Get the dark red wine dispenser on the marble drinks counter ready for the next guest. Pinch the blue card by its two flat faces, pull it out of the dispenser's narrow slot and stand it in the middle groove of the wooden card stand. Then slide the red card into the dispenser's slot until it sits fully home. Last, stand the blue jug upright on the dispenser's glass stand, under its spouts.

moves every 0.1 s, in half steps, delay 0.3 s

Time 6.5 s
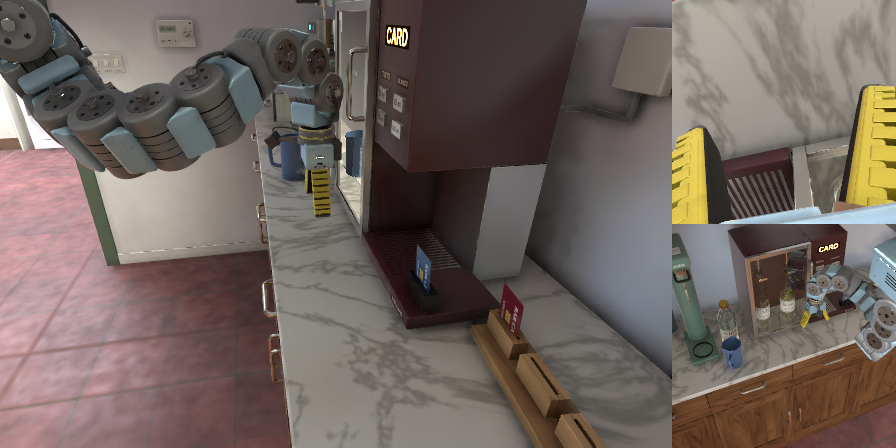C527 R488586440500600500480500598092e454529396

hold
B500498501
B500492505
B500483510
B500474514
B499466518
B499458522
B498452526
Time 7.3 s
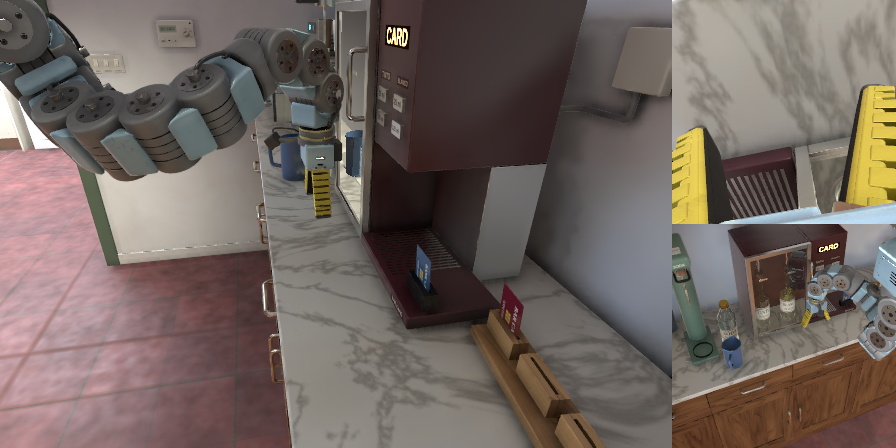C527 R489586438500600500477500597092e454529394

B496446530
B495441532
B494437534
B491435536
B489433537
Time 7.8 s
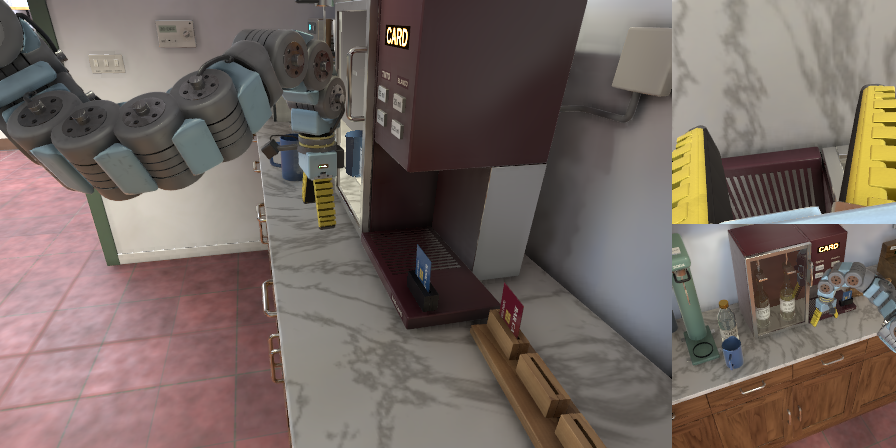C527 R489586426500600500468500595092e459529380

B488433537
B485434537
B483436536
B483439534
B483443532
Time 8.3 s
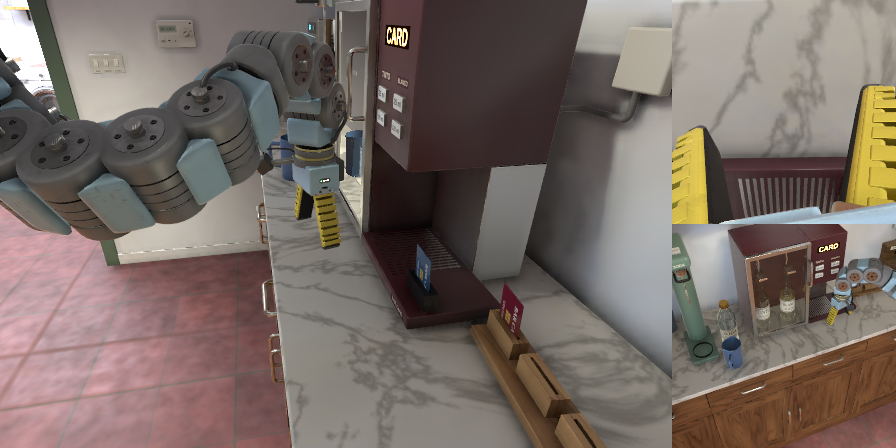C527 R489586408500600500455500589092e466529359

B482448530
B483455527
B485461523
B487468519
B489476515
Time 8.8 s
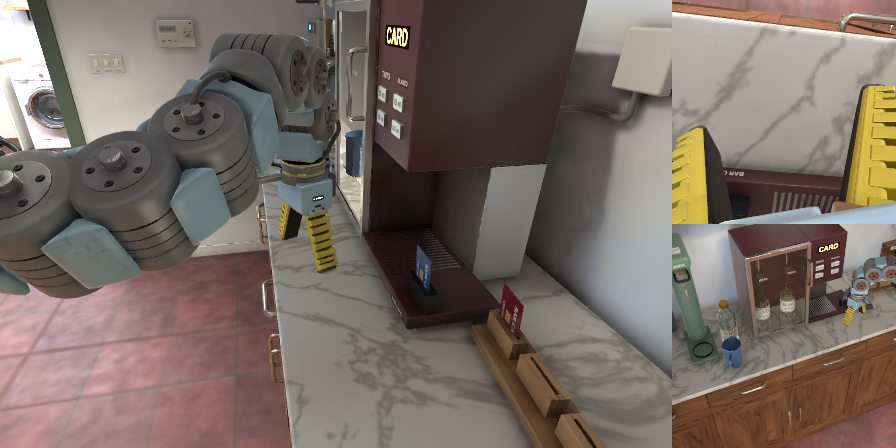C527 R486586390500600500444500583092e470529338

B492484510
B496491505
hold
hold
hold
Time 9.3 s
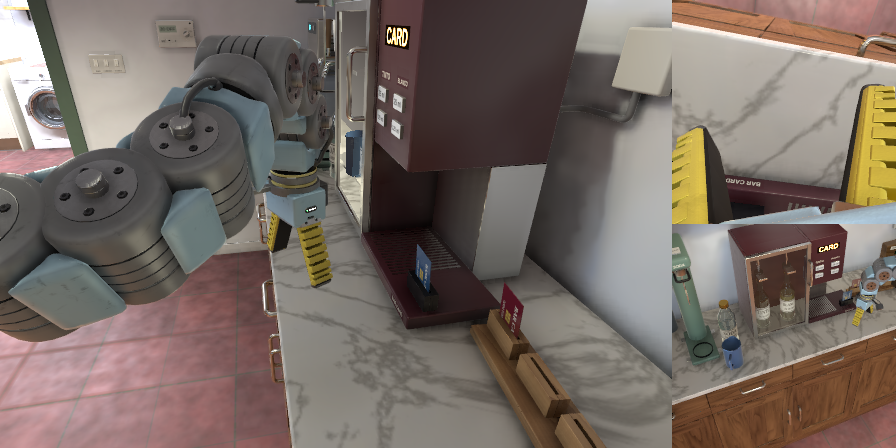C527 R484586382500600500439500580092e471529328

hold
hold
R520494504510492503460e508510488
R540486506522482504460e517522478
R550480507525478506460e523522471
R552482507528474504460e521514473
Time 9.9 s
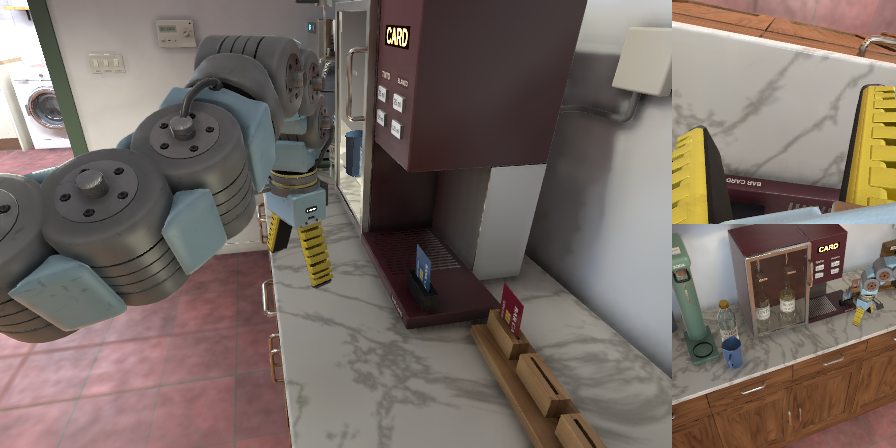C527 R484586382500600500439500580092e471529328

R557482506526472504471
R558482503525472501500
R557480505525472495500
R558482503521470492500
R557484498515468486500
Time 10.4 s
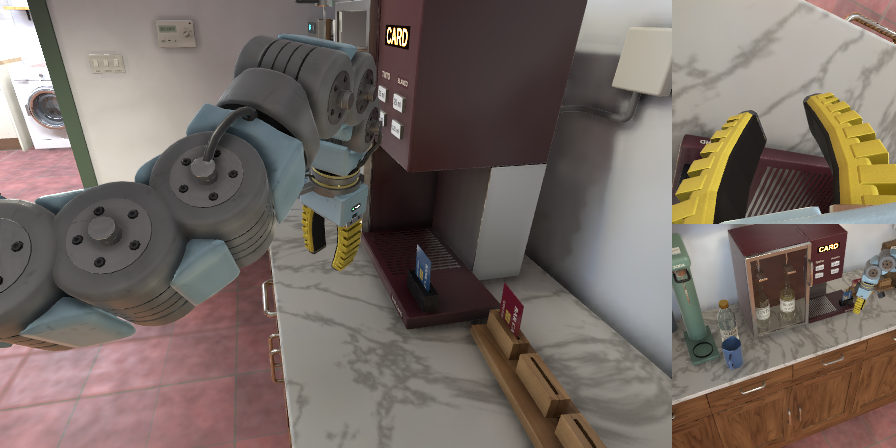C527 R497581384492597522424480562032e477533322

R556486496512470481500
R550490492509472478500
R547490489504472474500
R545490490500472473500
R543492490500474473500
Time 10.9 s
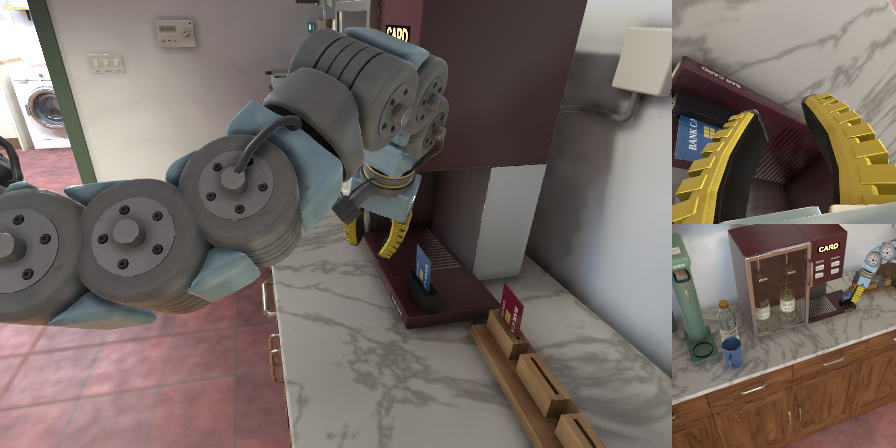C527 R513576384492593536408479534032e482532320

R542496492497472474500
R542500492496470478500
R541502496491468487500
R535510496487470496500
R525510506486474506500
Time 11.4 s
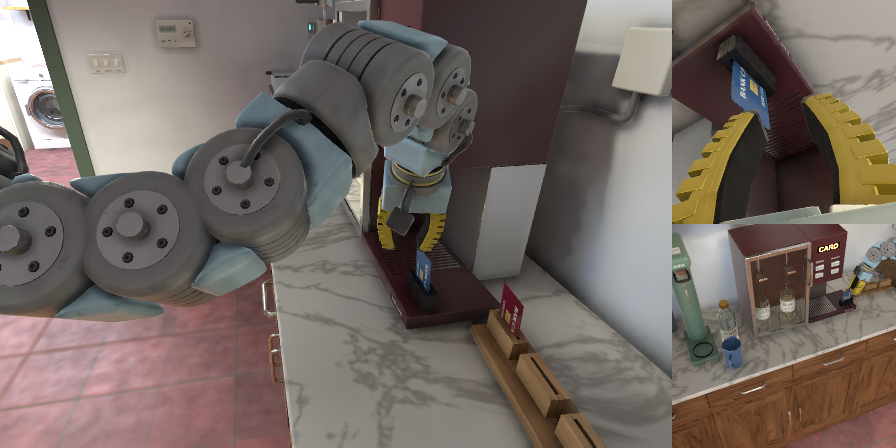C527 R525574381504593536400502507032e484531320

R512514508486482512500
R500508506489490509500
R498502501
hold
hold
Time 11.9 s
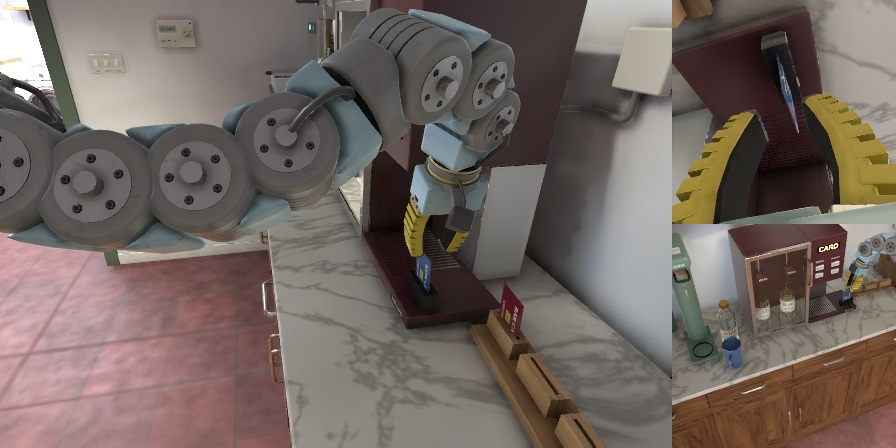C527 R534577382496596528402502480032e489526334

R499524510e490502518
R497548516e482512524
R495552517
R496546513
R497530511
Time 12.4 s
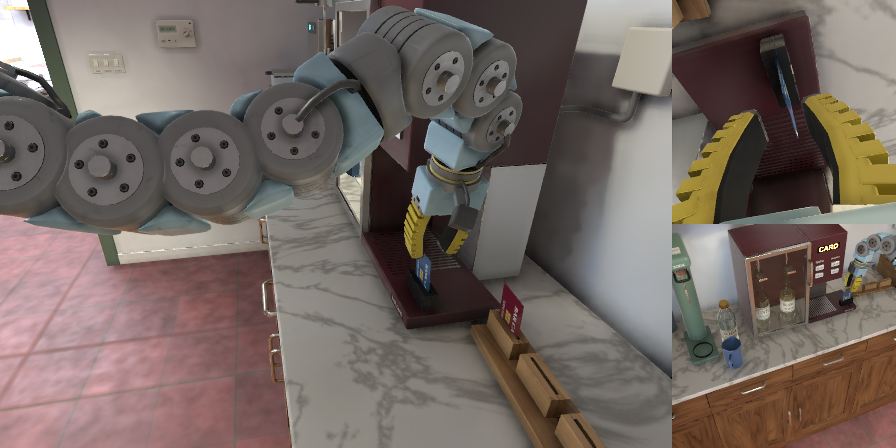C527 R533579383494597525402500479032e488525338

hold
hold
R500500500500502500500
R500500500
hold
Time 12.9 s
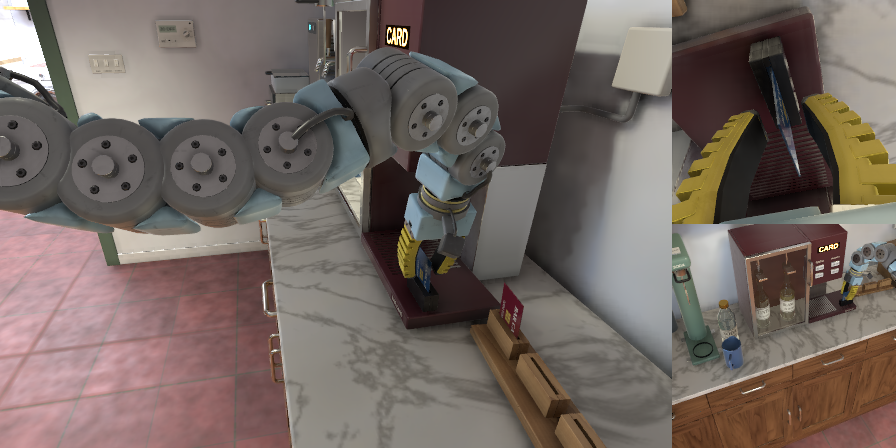C527 R532589386494597525402500479032e487530342

R500500500500500500468
R500500500
hold
hold
hold
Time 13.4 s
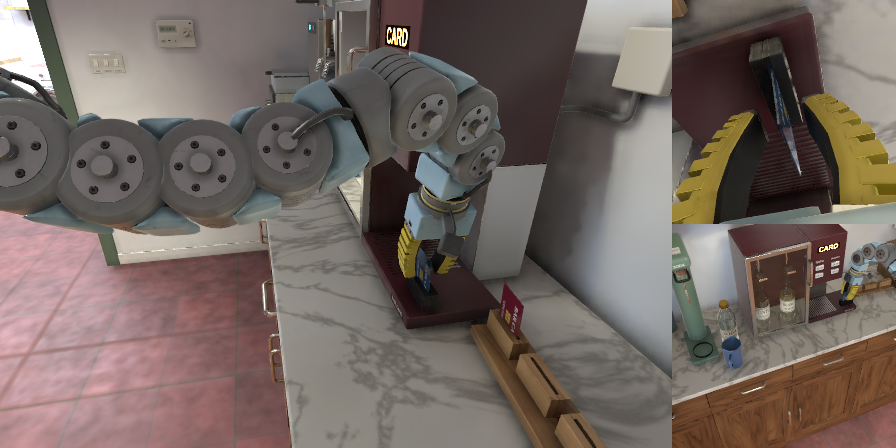C527 R532589386495597525402500480029e486530341

hold
R500480500
R500460500
R502452501
R500454500
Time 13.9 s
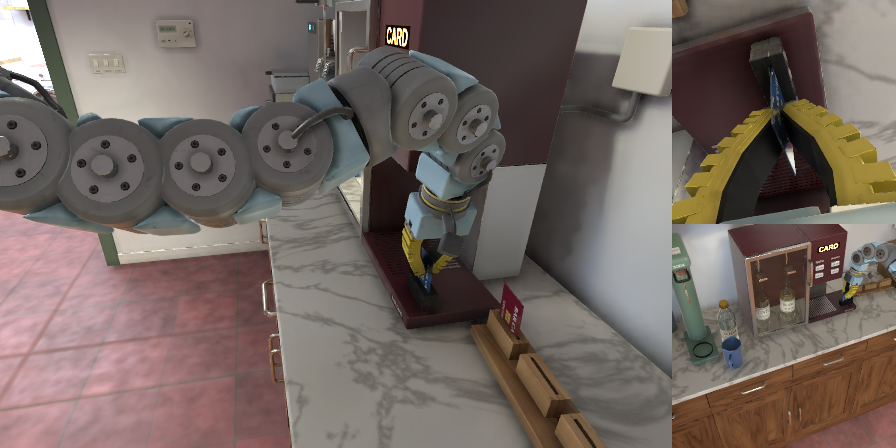C527 R533588386495597525402500480000e486530341

R500470500
hold
R499502502
hold
R500500500
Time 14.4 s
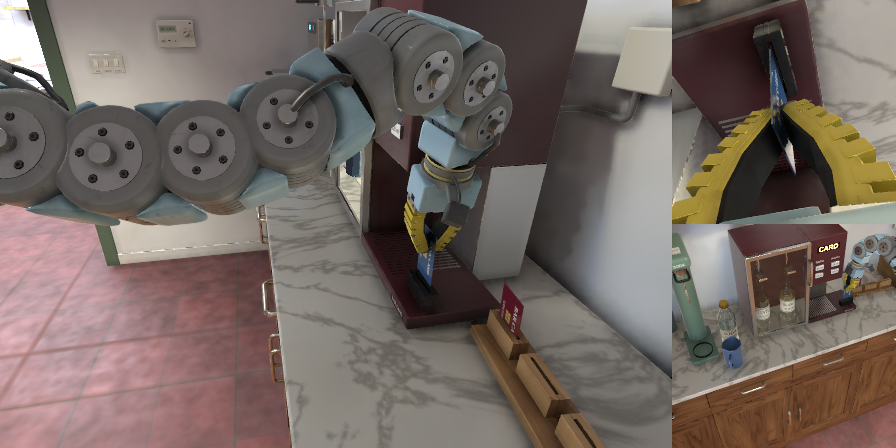C527 R533578386495597525402500480000e488524340

hold
R509502490
R523506471500502500500
R538508449500504500500
R548510431500506500500
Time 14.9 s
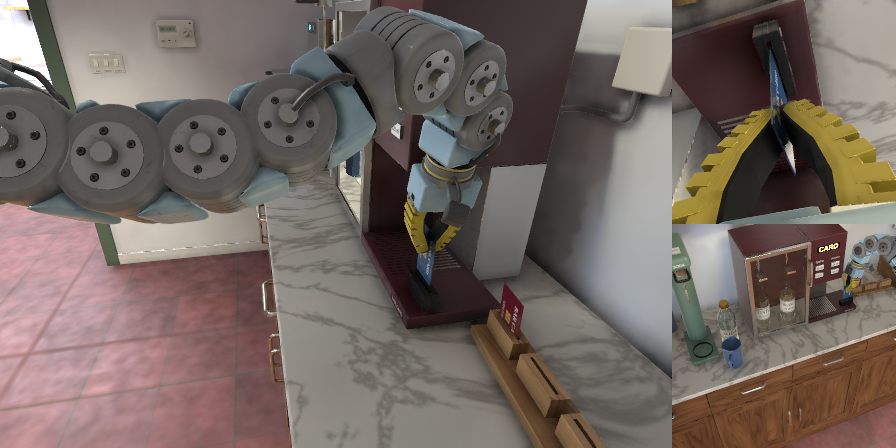C527 R533578385495597525402500480000e488524341

R552508424500506500500e522484475
R552508417498506499500e524482476
R550502415499506498500e527474479
R549496414499506498500e525456487
R542498416498506499500e528456483
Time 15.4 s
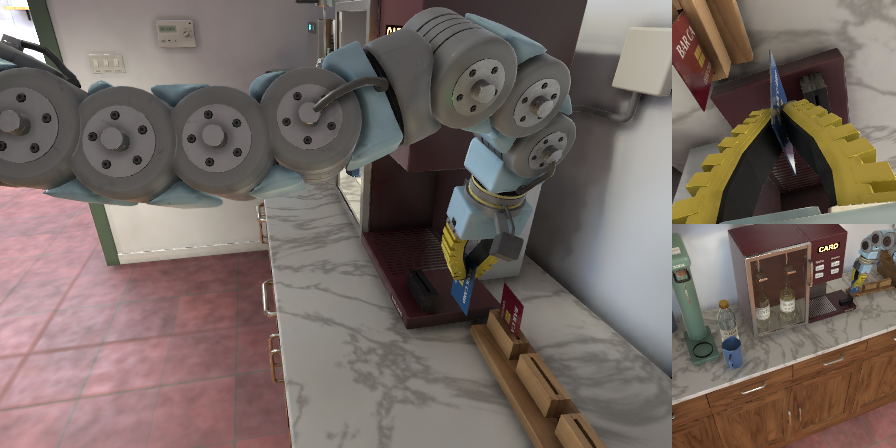C527 R544581369495596526401499484000e493522336

R539500418498504499500e533472468
R540504428498504499500
R538506451
R527504473
hold
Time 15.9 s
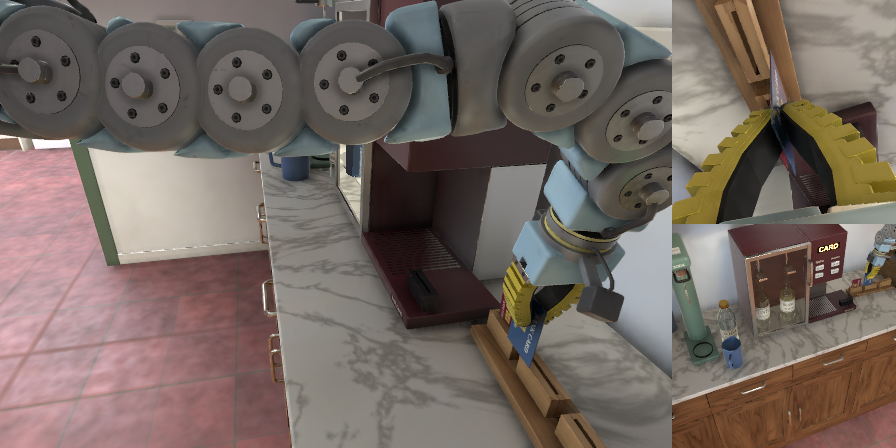C527 R557581346496597526401499489000e502513329

R501502498
hold
hold
R498500501500502500500
R497502503
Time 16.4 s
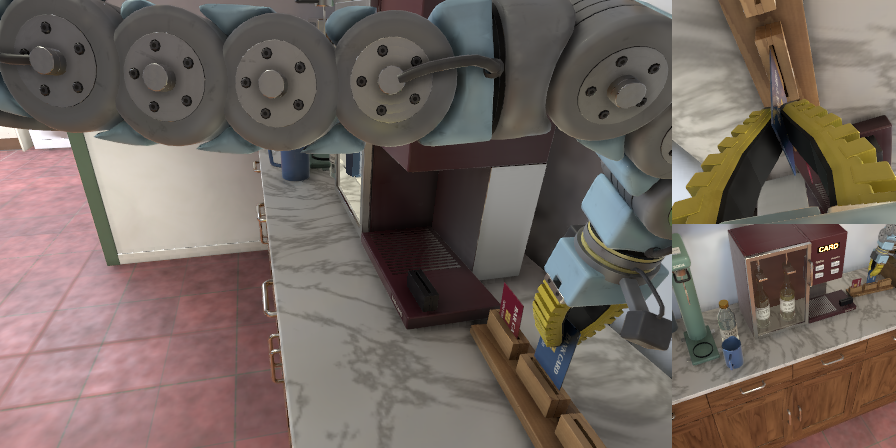C527 R562582341497597525401499489000e507511325

R499506504500502500500
R500508500
R500508500
R500510500
R500512500
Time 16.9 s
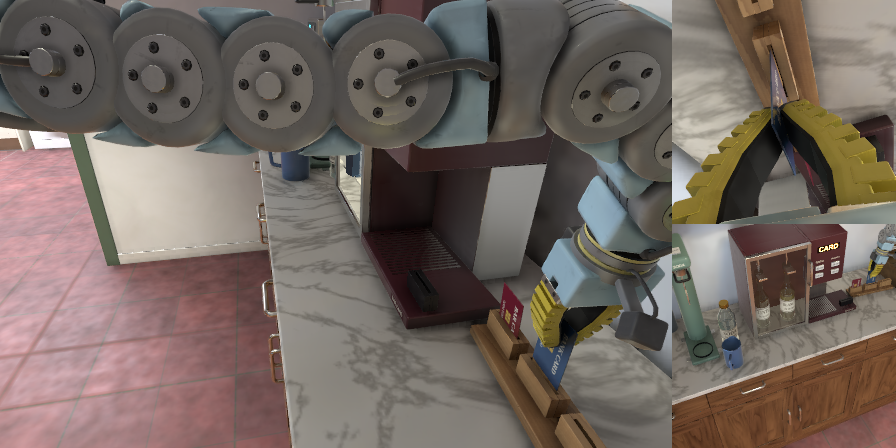C527 R561583341497597525400499491000e507511325

R500512500
R502510501
R502510501
R500510500
R500510500
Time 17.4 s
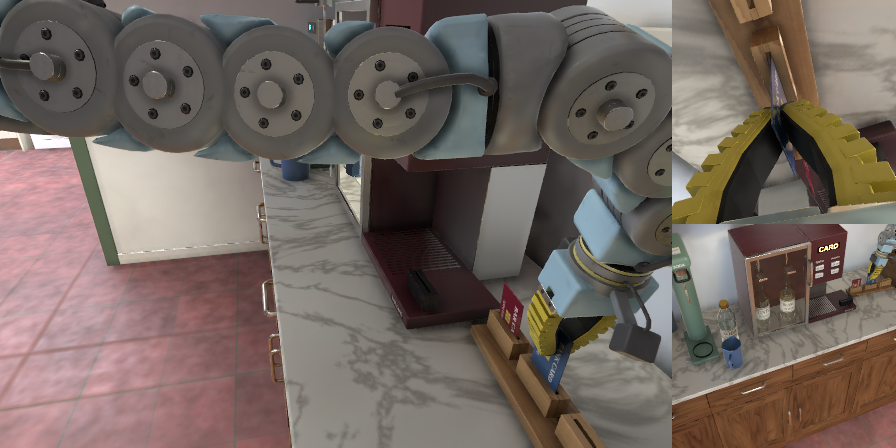C527 R561586341497597525400499491000e507513325

R502510501
R500510500
R501510498
R500510500
R500510500
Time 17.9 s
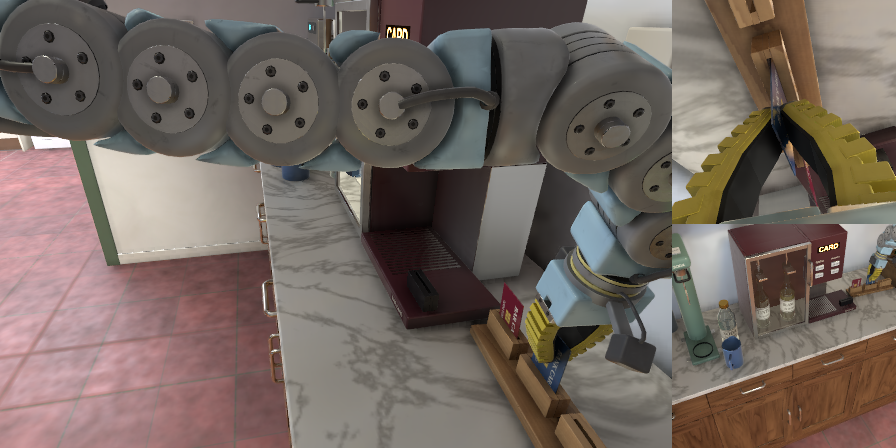C527 R561589341497597525400499491000e507514325

hold
R500504500
hold
R500500500
hold
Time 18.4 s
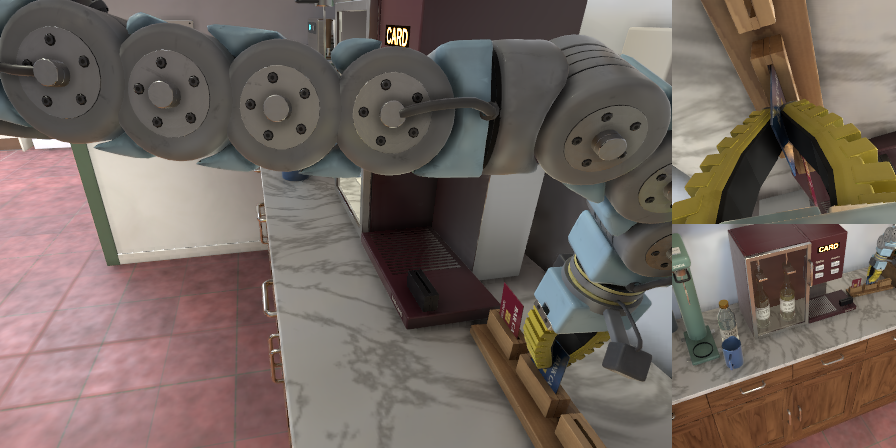C527 R561591341497597525400500491000e507516325

hold
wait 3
R498502499500500500522
hold
hold
hold
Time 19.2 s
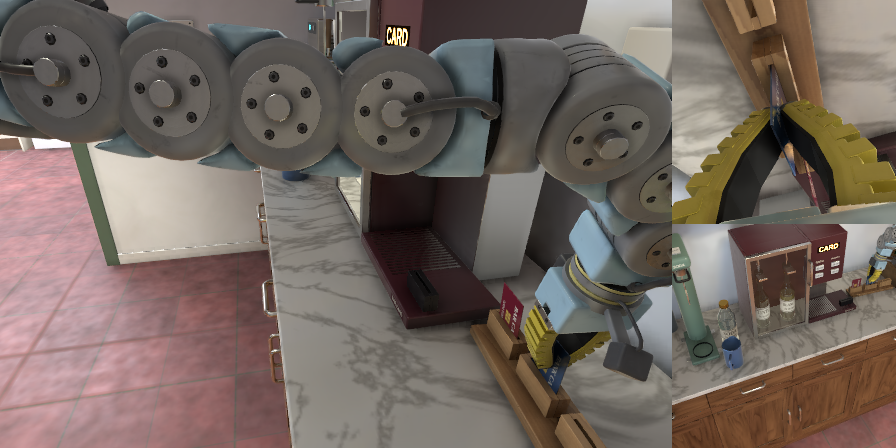C527 R562591341497597525400499491000e507515325

hold
hold
R498498527
R496500555
R494500575
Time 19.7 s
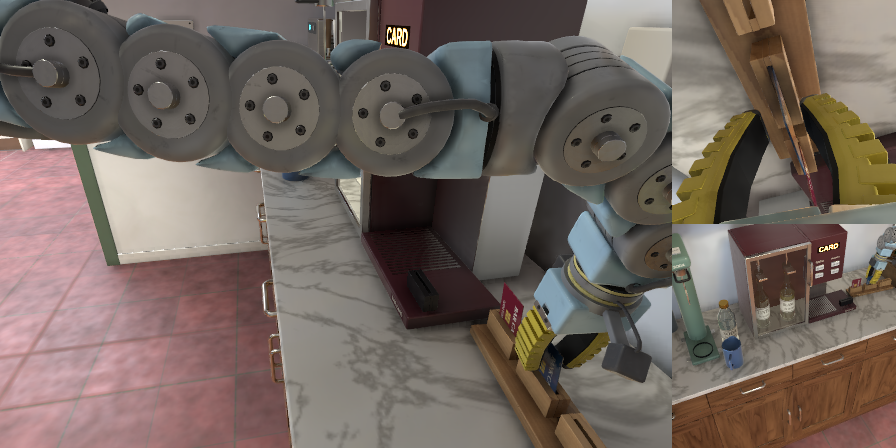C527 R561591341497597525400499491029e507516325

R492500575502500499500
R494498569
R494500555
R499498533
hold
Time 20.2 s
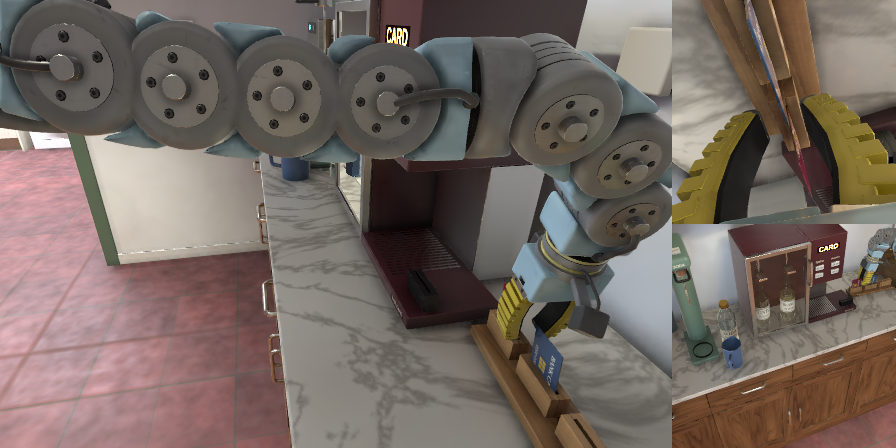C527 R560591356497597526400500491029e506515334

hold
hold
R500502500500498500471
hold
R498500499
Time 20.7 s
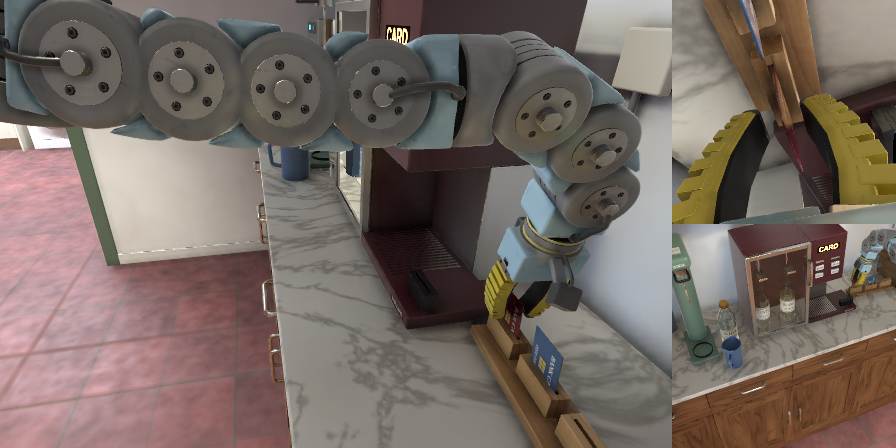C527 R559591363498596526400500491029e505515339

hold
hold
hold
R500486500e499486504
R500470500
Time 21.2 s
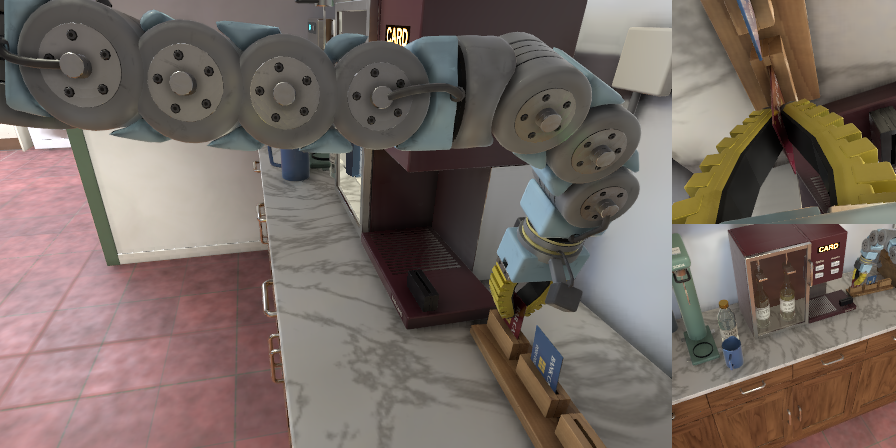C527 R559591363497596526400500490000e505515339

R502460501
R500462500
R500462500
R498468501
R498482501
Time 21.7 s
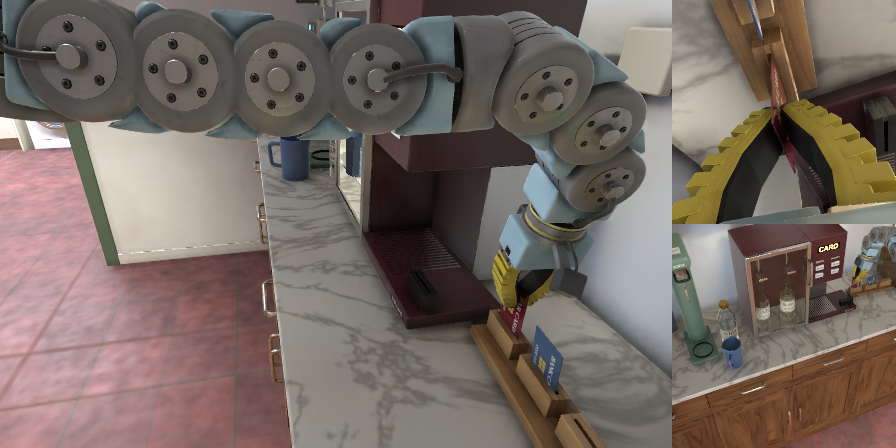C527 R559585363498596526400500490000e505512339

hold
hold
hold
R484500520500496500500e488480528
R463500541500492500500e471478548
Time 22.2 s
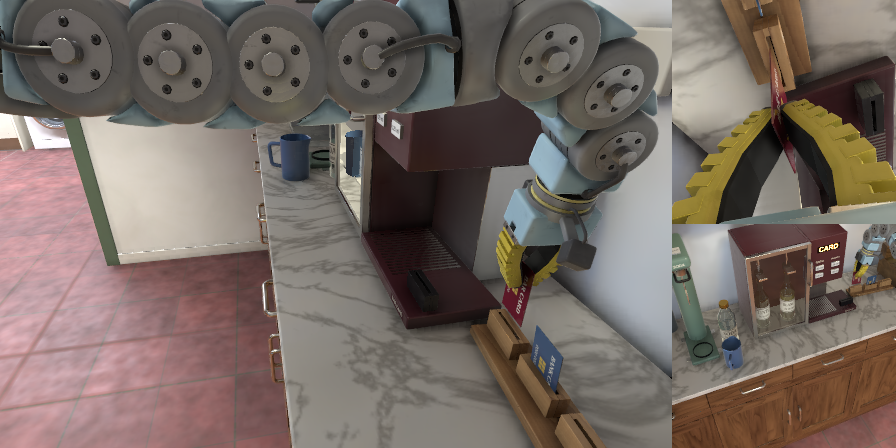C527 R559578363497596526400500490000e504509339

R446496561500490500500e455492553
R437496563499490502500
R432498565499492502500
R433500564500494500500
R446502547500496500500e451516525
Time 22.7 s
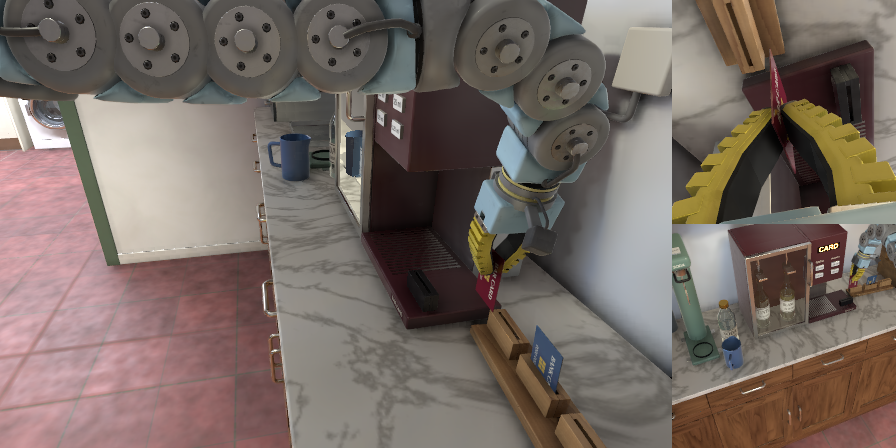C527 R550578373496596527401500484000e498506347

R468502524e475530499
R483502507e487530481
R488500505502500501500e498536466
R483504507502498501500e502546452
R480508504e500538458
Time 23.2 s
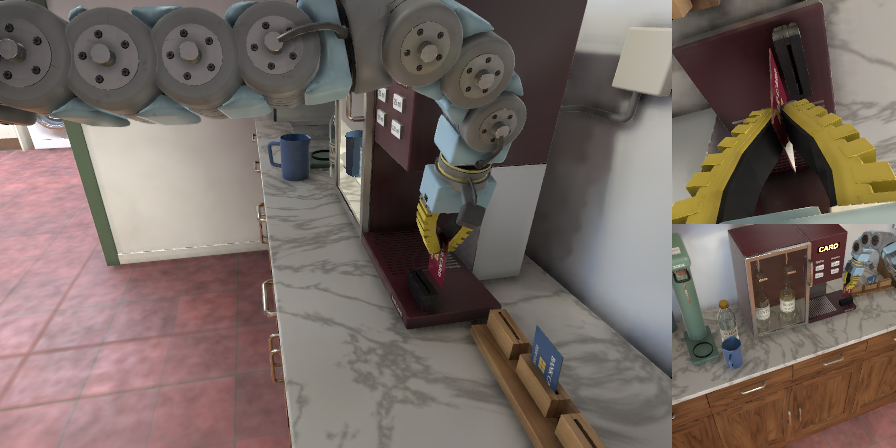C527 R536578384495596526402500481000e484510355

R484508504501498502500
hold
hold
hold
R502500499
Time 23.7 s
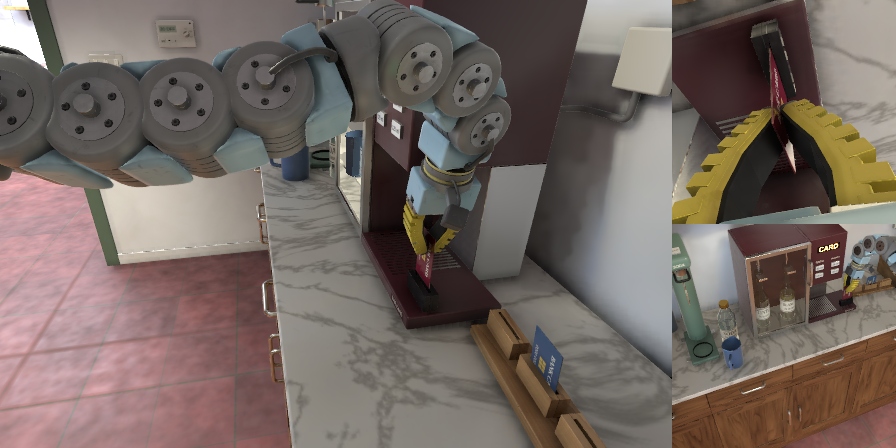C527 R532579386494596526402500479000e483519347

R503500497e507506492
R503502497e508510488
R503508497e507512490
R500512500e504512493
R500512500e502512494
R500510500e503510497
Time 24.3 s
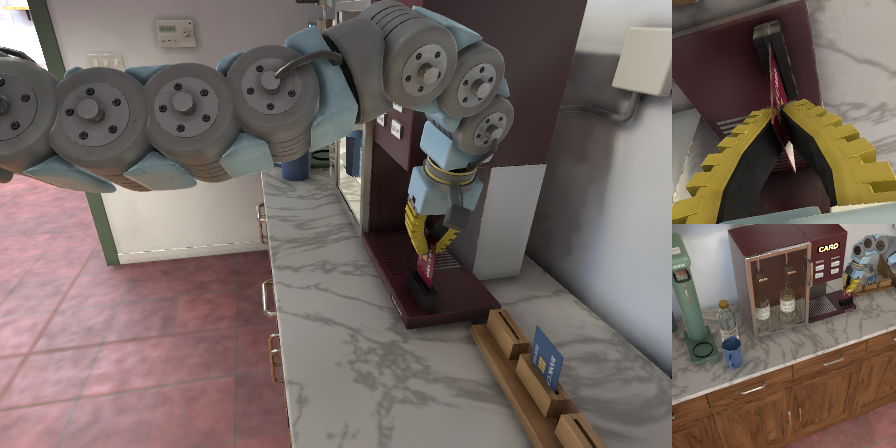C527 R533579385494596526402500479000e485520346

R500510500e505510497
R500512500e504512495
R501512498e504512495
R501512498e500512492
R500514500e503512497
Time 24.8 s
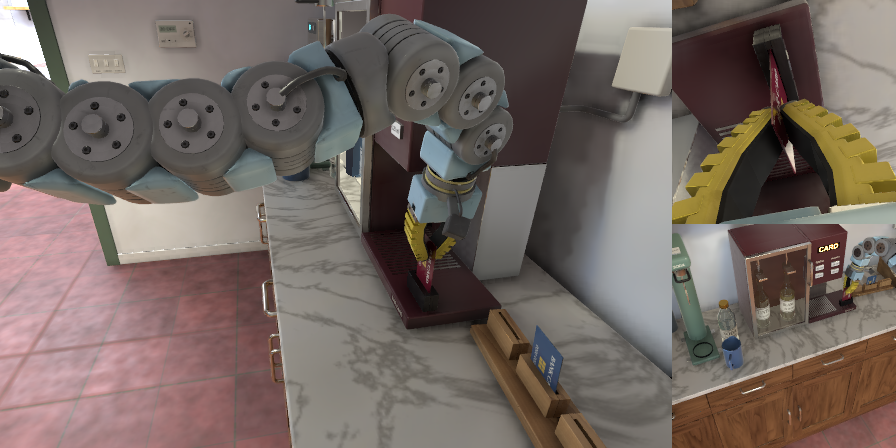C527 R533582385494596526402500479000e485523344

R498514499e501512496
R499514498e501512496
R499514498
R499514498
R499516498
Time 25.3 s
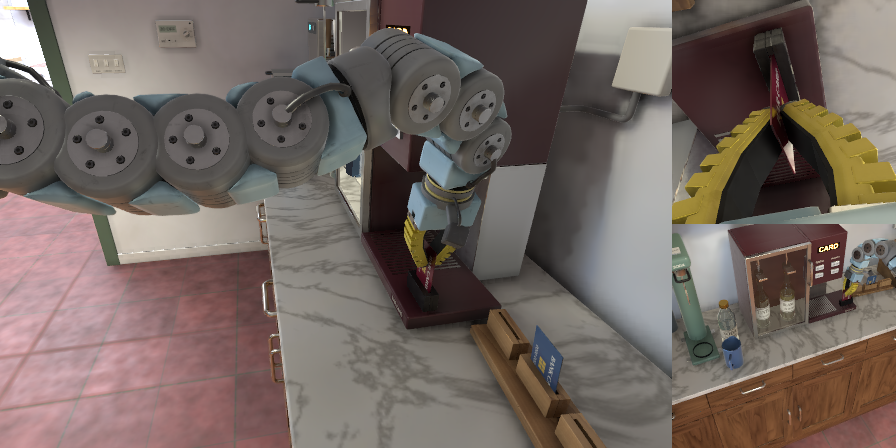C527 R533585386494596527402500479000e486526343

R499514498
hold
hold
R499506498
R499514498
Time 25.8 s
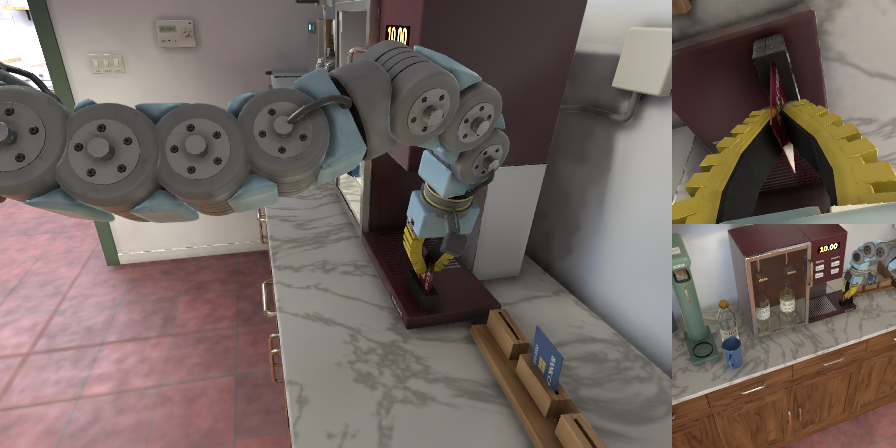C527 R533588386494596527402500479000e486528343

R499520498
R497520497
hold
hold
hold
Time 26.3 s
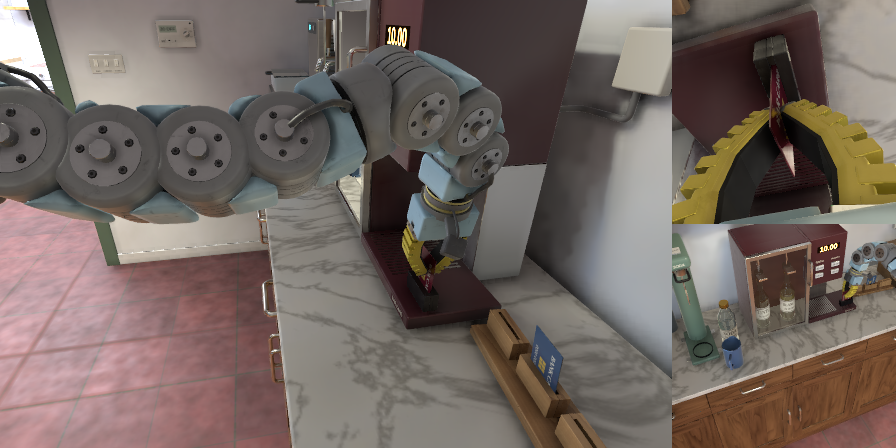C527 R533589386494596527402500479000e486528343

R497508495498500501534
R497504495
R497504497
hold
hold
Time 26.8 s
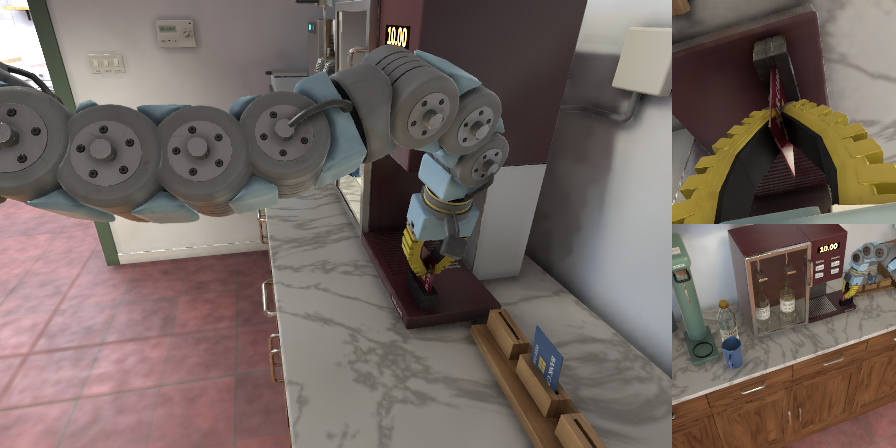C527 R533589386494596526402499480008e486528343

hold
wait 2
R500482506511496491540e497514460
R498464514522492483540e497526426
R494460515527490481540
R493456523532492478535
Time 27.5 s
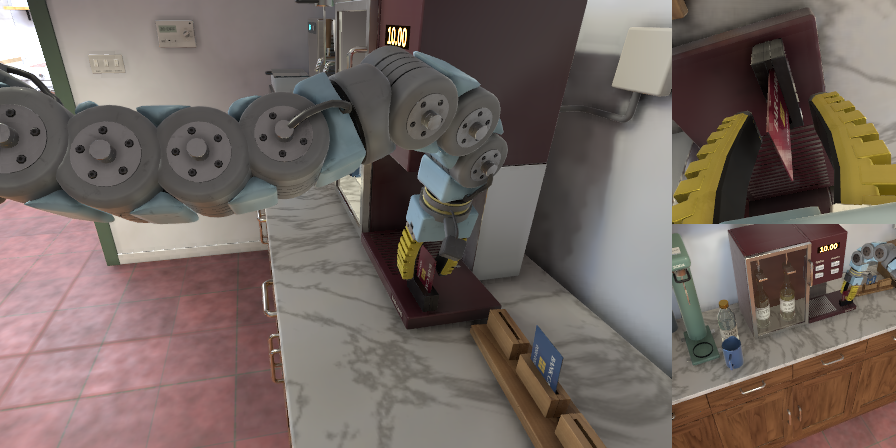C527 R533589385494596526402499480041e486528343

R487466515530498476500
R484478510528504475500
R481488507528510475500
R479492506527514473500e449550435
R476496503526516474500e444556444
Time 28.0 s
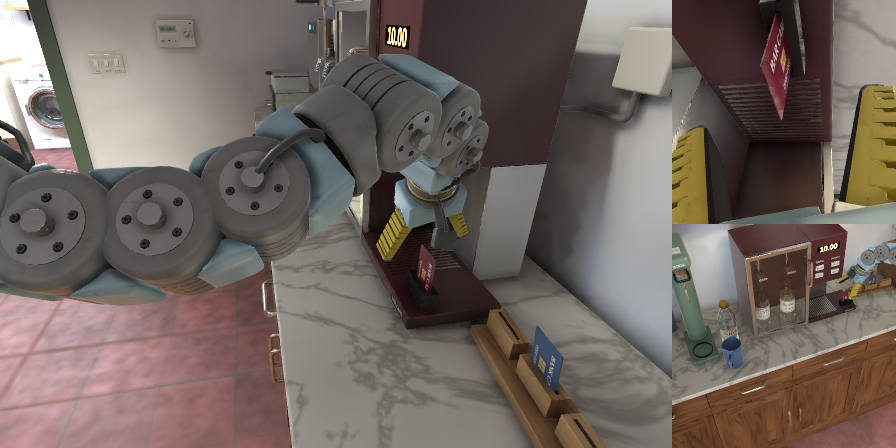C527 R531579390510588547406524476092e482535323

R476498503526518474500e437558452
R477502501524520476500e437550460
R474500505525522478500
R467500511525526480500
R461504513524528484500
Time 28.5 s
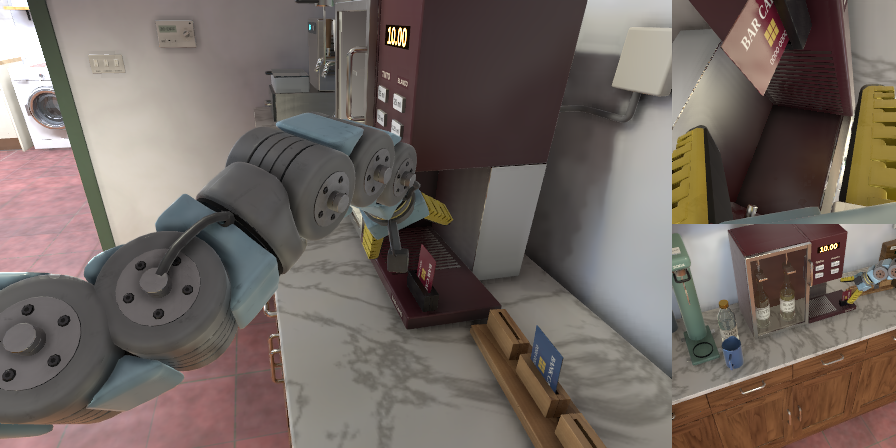C527 R526577391537570561413549497092e469547306

R454502520524528488500
R454504520524530490500
R451500523523530494500
R451506519521532498500
R452504521521534500500
